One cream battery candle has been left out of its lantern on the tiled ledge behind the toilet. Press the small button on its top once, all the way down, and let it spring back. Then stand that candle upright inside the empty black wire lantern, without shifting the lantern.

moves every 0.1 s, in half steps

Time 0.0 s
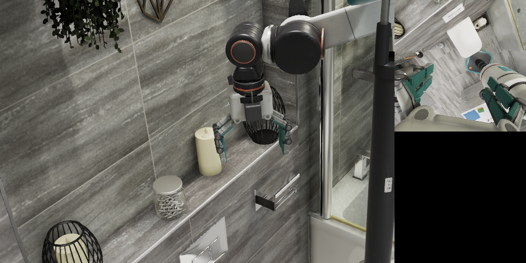C532 R511683514500600500599500510120e625590489

R504498497500500500460
R501500506502498500460
R498504521502496502460
R492512544505492503460
R488520567509488504460
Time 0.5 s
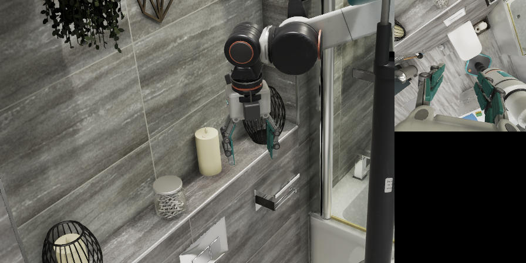C532 R509686521499600503599501515077e623589490

R483524584513486506460
R480526593514484508461
R481528595514484508500
R483528595515484505500
R481528595515482505500
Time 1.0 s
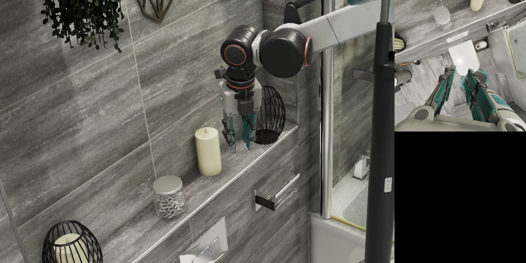C532 R503694548492599514595504531030e612589493

R481526595516482507500
R481526595516484507500
R480526593514484508500
R480528593514482508500
R481528595516482507500
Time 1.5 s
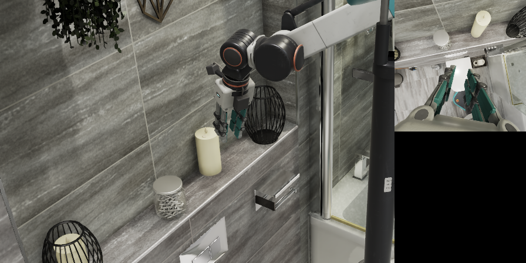C532 R497703575482596523588505547030e601591502

R483526595516484507500
R482526593515484505500
R480528593515484505500
R480528593514482508500
R480526593514482508500
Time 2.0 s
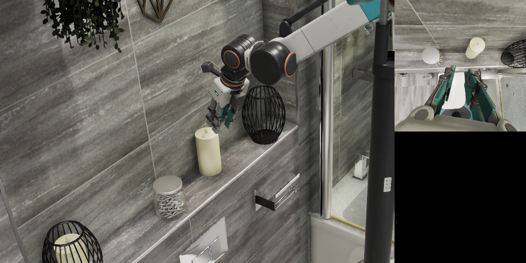C532 R491712601472591531579503561030e589596514

R483526595516484507500
R480528593516484507500
R480526593513482506500
R482526591513484506500
R483524584514486508500
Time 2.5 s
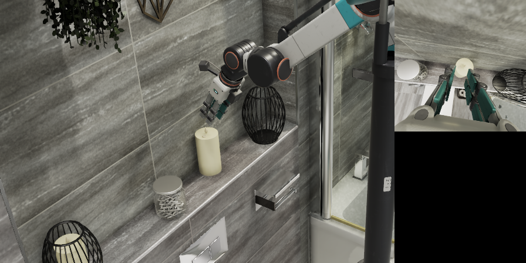C532 R485721628462584537568499573030e580605530

R488518565511488506500
R493510542507492503500
R498502521504496501500
R499498506502498502500
hold
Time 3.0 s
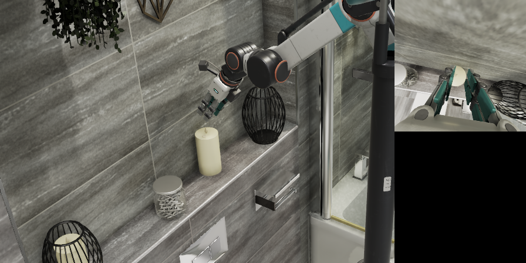C532 R483723636458582539564497577030e577610537

hold
R502498500
hold
R498502500
R490510502
R483524505
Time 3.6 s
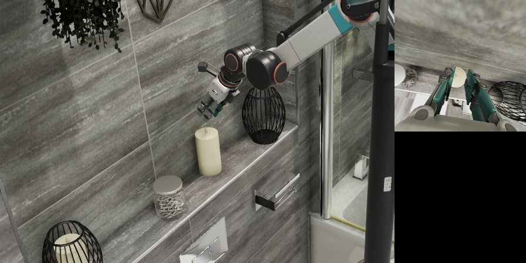C532 R482725637457582539564497577030e576611538

R477538508
R483542505
R494538501
R504528497
R504518497
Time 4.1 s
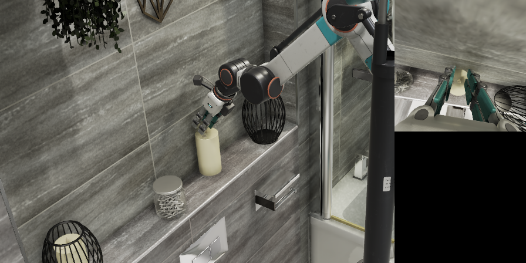C532 R478736639457582539564497577030e570618543

R502514498
R500512500
R498512502
hold
hold
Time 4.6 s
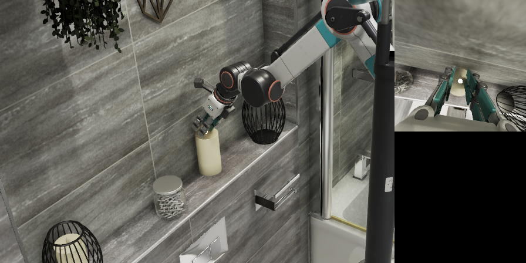C532 R478738638457582538564498577030e569619545

R501510504
R501506504497502492500
R499504504489502486500
R496500503484500479500
R498494502481498475500
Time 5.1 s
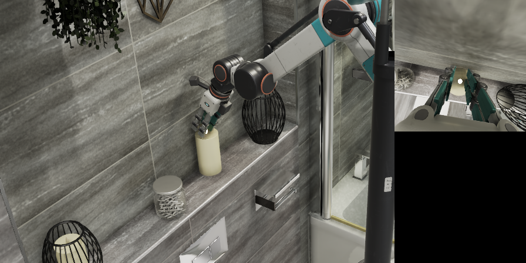C532 R477738639465589530564499577030e568621546

R500492502481498475500
R504494501480500477500
R504496501482500481500
R504498501487500484500
R504498497492500491500
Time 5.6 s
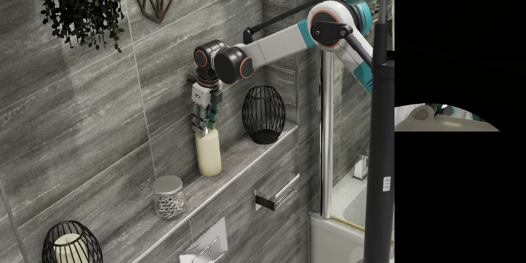C532 R477738640484598513563500578030e563629551

hold
hold
hold
hold
R504496499
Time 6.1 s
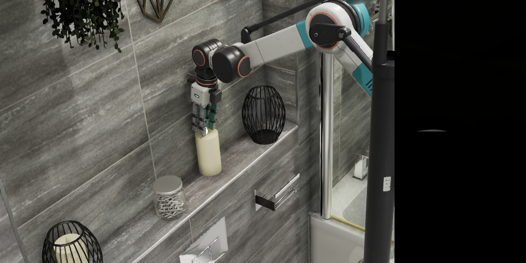C532 R477738640485598512563500578030e563629551

R504494497
R504494497
hold
hold
R504496497500500500470
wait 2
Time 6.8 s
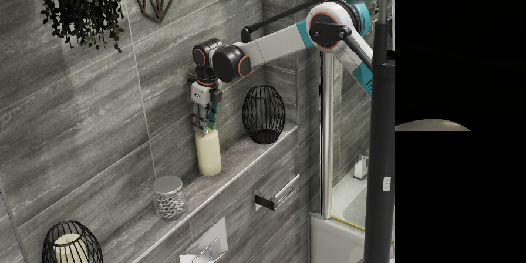C532 R478737640485598512563500578025e563629551

hold
R502496500
hold
R502492498
R502482498
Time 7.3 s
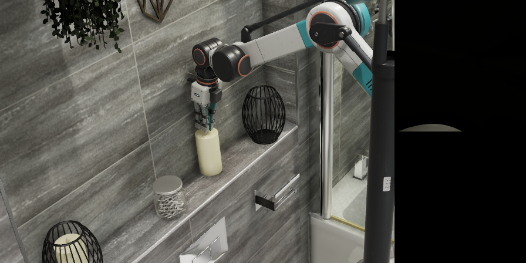C532 R478737640485598512563500578006e563629551

R504466497
R506454497
R508438497
R510420498
R517408503
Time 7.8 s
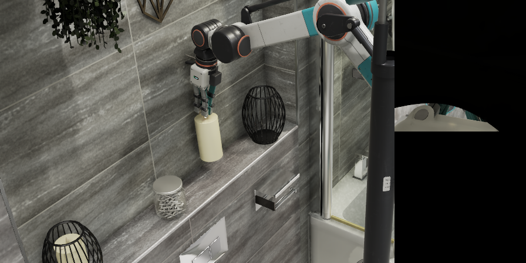C532 R479721640485598512563500578005e566623548

R522402508
R530404517
R539410525
R549418536
R557430546
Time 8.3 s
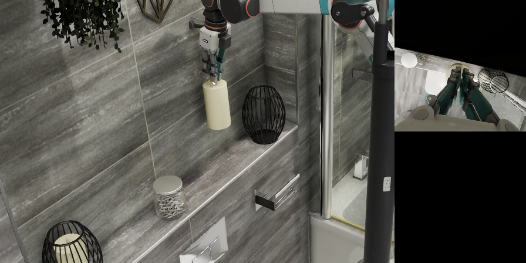C532 R489697648485598512563500578005e574617546

R565444555
R570460560
R573474564
R573484566
R573492568
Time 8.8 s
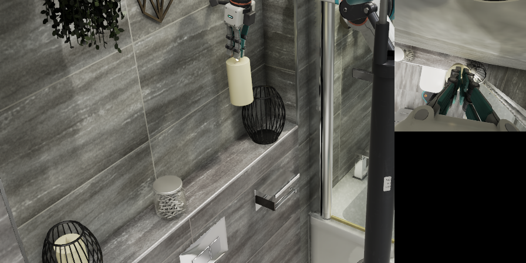C532 R508689666485598512563501578005e580619553

R573498568
R570502562
R561500554
R546498538
R529498523
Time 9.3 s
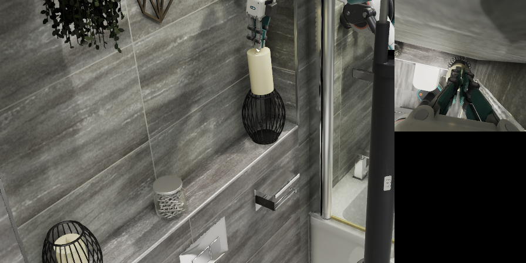C532 R524690681485598512563501578005e585625562

R516496509
R509496502
hold
R504496499
hold
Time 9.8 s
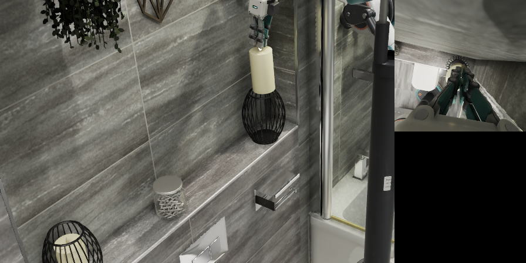C532 R525690683485598512563500578005e585626563

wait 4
R503494495
hold
hold
hold
R498498498
R494502499
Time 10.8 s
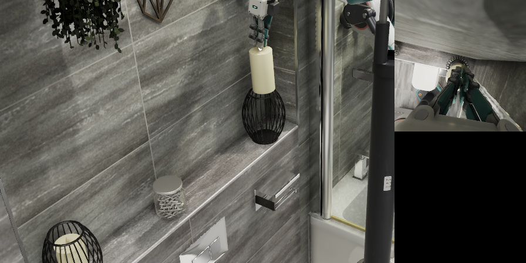C532 R525690682485598512563500578005e585626563

R493510497
R499518496
R503526495
R506536497
R506548497
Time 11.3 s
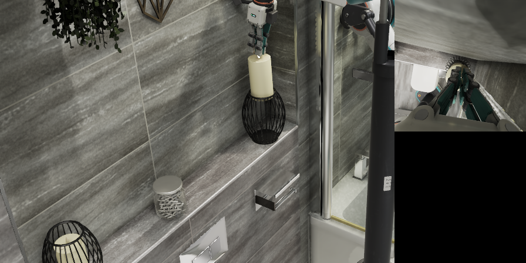C532 R524698682485598512563500578005e585627563

R505556495
R505558495
R505558495
R505558495
R506558497
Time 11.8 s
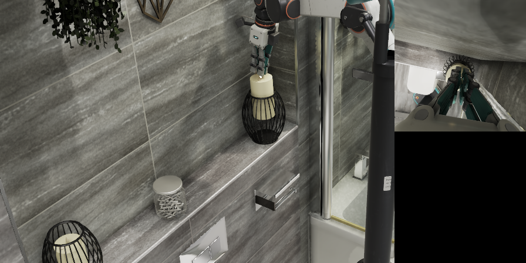C532 R524716682485598512563500578005e584629565

R506556497
R505554495
R507548495502500502500
R507538495503500504500
R505526495503500504500
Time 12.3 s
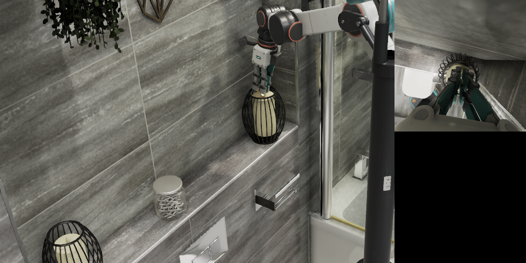C532 R525731681484598513563500578005e584632567

R502518498
R502512500
R502506500
R502500498
hold
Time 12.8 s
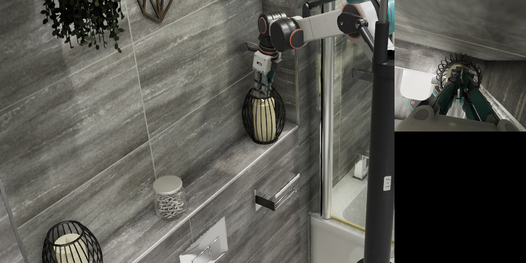C532 R525735681483598514563500578005e583633568

hold
hold
R504496499500500502510
R504496499500500502509
R504496497
